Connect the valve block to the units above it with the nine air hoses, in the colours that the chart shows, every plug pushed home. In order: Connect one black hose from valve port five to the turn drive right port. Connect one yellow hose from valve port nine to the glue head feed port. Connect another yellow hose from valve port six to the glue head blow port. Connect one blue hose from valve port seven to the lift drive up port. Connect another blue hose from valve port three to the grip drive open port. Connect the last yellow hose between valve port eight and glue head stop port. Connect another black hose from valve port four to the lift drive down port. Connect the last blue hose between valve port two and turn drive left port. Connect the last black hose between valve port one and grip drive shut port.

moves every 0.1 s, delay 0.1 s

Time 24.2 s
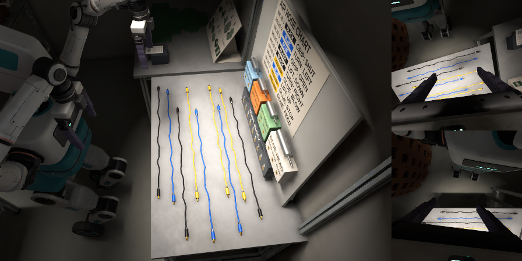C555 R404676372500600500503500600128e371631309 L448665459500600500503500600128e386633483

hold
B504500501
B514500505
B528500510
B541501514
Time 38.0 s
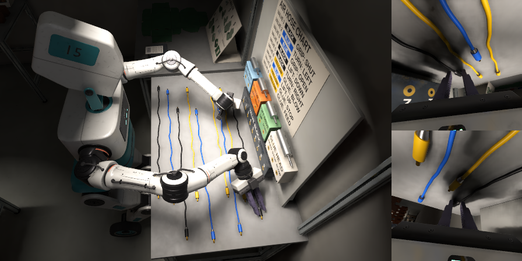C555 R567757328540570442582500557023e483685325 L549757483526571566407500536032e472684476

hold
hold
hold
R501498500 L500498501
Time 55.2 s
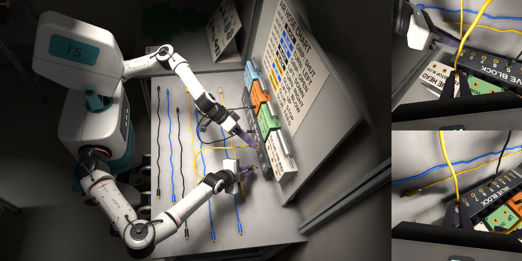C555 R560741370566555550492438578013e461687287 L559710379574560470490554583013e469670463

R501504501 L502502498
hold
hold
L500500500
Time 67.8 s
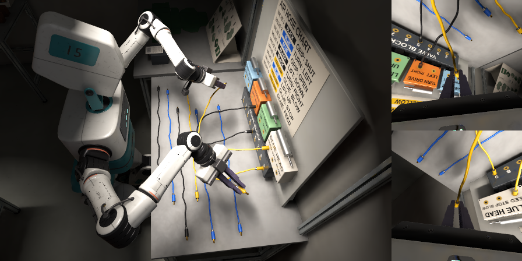C555 R540704331568569474554478581013e451661289 L531702454563569536434522572013e450649493

R523498502506485496500 L530499453494518495500
R520499503507485496500 L527500451493518496500
R517500504507485496500 L522501450492518496500
R514501506507485497500 L519503451493517496500
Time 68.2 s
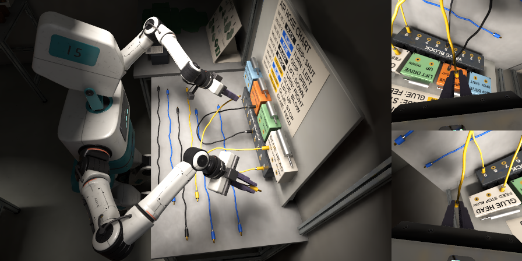C555 R549703332574567494535468588013e447669282 L543701436572567515454531583013e455653490

R512502508506485498500 L516510456494516497500
R511503511505485499500 L512519464495516499500
R510505515504486499500 L509531475496514499500
R510506517502487499500 L507541485497511499500
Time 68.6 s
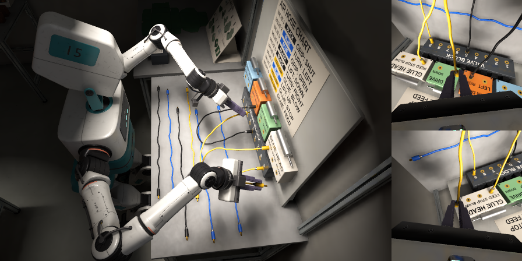C555 R555704335575564517514460590013e446675279 L550705417576565491476540589013e460660487

R510508518501488500500e508499505 L505548490498509500500
R509510518500490500500 L505549493499506500500
R508510516500491500500 L505548493500504500500
R508510514500493500500 L505545491
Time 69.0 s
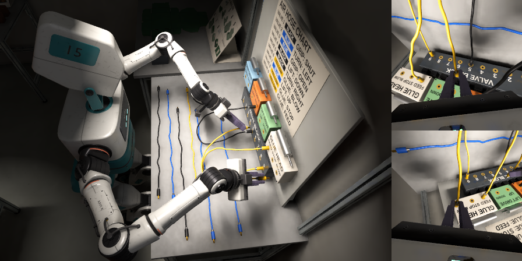C555 R560708344570564533496458591013e449675281 L553727411574564479489542590013e465671489

R507509512500495500500 L506538492
R506507510500496500500 L506530494
R505504507 L505520497
R503502504 L504511499
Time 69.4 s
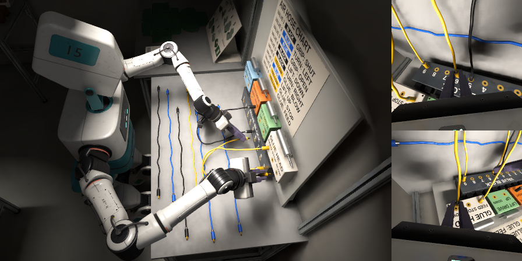C555 R563711349567564538489458590013e453676284 L556742408574564478490542590013e469680486

L502504500
R500500500
L500500500
hold
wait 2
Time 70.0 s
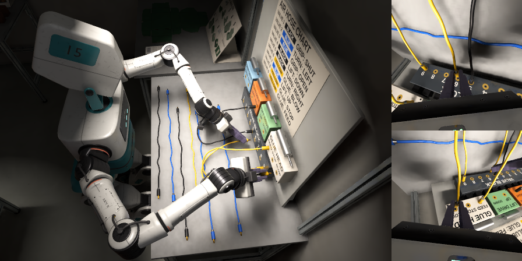C555 R563712349567564538489458590013e454676284 L557744408574564478490542590013e469682485

hold
R505500501 L505500500
R511500501500501501500 L510500501
R512500501 L511500501500500501500
R510500501 L510500501
